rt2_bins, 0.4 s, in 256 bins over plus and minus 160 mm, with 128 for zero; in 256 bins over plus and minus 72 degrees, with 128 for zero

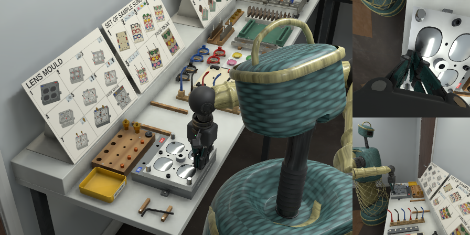R 615 -145 76, 0 0 -100, 87 49 0, 4. Base. Camera -404 477 1115, 72 -37 -59, -47 -88 -1

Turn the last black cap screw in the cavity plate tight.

0 128 128 128 128 128 52 255 128 128 128
